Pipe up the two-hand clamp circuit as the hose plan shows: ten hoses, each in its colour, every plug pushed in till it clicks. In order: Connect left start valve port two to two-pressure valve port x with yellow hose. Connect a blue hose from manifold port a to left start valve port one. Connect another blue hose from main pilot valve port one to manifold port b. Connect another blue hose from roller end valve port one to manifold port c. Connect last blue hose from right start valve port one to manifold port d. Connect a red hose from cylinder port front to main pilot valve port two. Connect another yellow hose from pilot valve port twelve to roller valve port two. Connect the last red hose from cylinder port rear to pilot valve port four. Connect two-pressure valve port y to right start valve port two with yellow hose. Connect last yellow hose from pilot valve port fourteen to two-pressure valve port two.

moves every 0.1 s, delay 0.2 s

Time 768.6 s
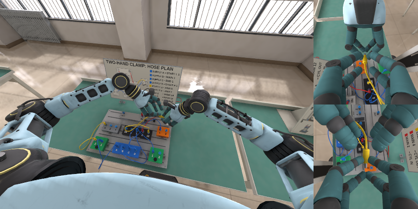C554 R514623318452587513526500597005t519490630i519511630m481505630r481495630e603585268 L503611320567571479470499405014t518515631i519485631m481485631r481515631e402578291

Rt500515493i501472483 L505506497
Ri501472483
Ri501472483
Ri501472483 Lt500496500i500505500m500504500r500495500
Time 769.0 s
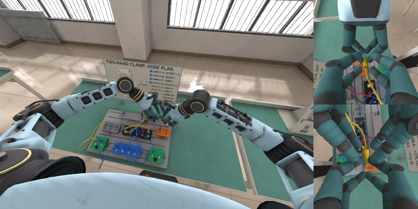C554 R514623318452587513526500597006t518489630i519511630m481505630r481495630e604585268 L506614320567571479470500405014t518515631i519485631m481485631r481515631e403579292

Ri501472483
Ri501472483 Lt500496500i500505500m500504500r500495500
Ri501472483 Lt500496500i500505500m500505500r500495500
Ri501472483 Lt500496500i500505500r500495500
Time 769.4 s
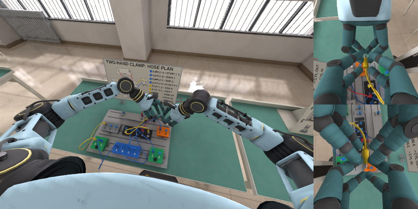C554 R514623318452587513526500597005t518489630i519511630m481505630r481495630e604585268 L506615320567571479470500405007t518512631i519489631m481489631r481511631e403579292

Ri501472483 Lt500496500i500505500m500505500r500495500
Ri501472483 Lt500496500i500505500m500505500r500494500
Ri501472483 Lt500496500i500506500m500506500r500499499
Ri501472483 Lt500495500i500506499m500507499
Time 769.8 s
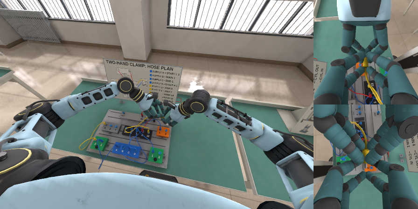C554 R514623318452587513526500597005t518489630i519511630m481505630r481495630e604585268 L506614320567571479470500405000t518508631i519493631m481491632r481509632e403579292

Ri501472483 Lt500494500i500506499m500506499
Ri501473483 Lt500493500m500502499
Ri501473484 Lt500494497i500511495m500510496r500489496
Ri501473484 Lt500492495i500515493m500513494r500486495
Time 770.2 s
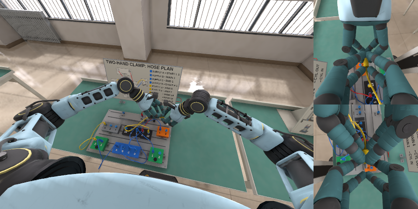C554 R514623318452587513525500597005t518489630i519511630m481505630r481495630e604585268 L505614320567571479470500405000t518506633i519494633m481493632r481511632e403579292

Ri501473484 Lr500485495
Ri501473484
Ri501473484
Ri501473484
